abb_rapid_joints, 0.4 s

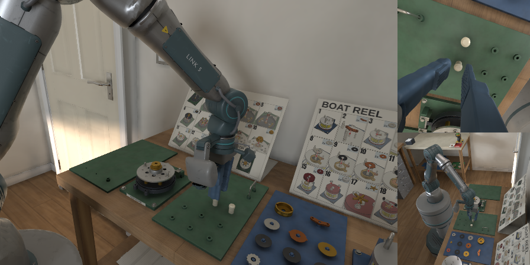R joints 83 22 109 0 49 -119, 90 -494 54, 0 1 -100, -59 81 0, 24. Torso joints 75. Base. Camera -368 -244 431, 86 -35 -37, -35 -93 7
MoveAbsJ [83.2,22.0,109.4,0.2,48.7,-119.3], vmax, fine, tool0;
g_MoveTo 24.3;
Set_torso [75.0];
Set_base [0.0,0.0,0.0];

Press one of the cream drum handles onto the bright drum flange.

MoveAbsJ [83.0,22.5,109.8,0.0,47.7,-118.9], vmax, fine, tool0;
